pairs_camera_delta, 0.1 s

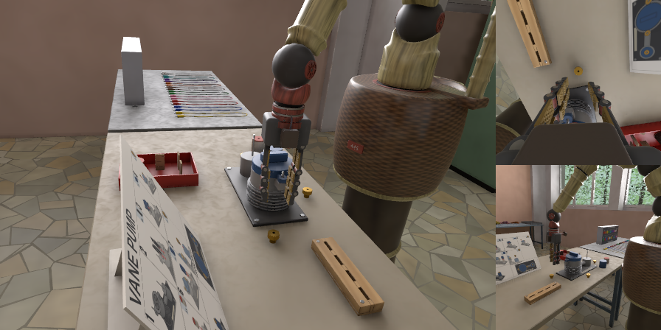R 66 61 795, -7 90 43, -99 -2 -14, 43. Base. Camera 515, 7 -90 -43

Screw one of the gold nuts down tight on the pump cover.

position x=-2 y=+36 z=+1 rotation rx=+0.5 ry=-12.2 rz=-5.6 | base forward=+0 left=+0 turn_left=+0.0
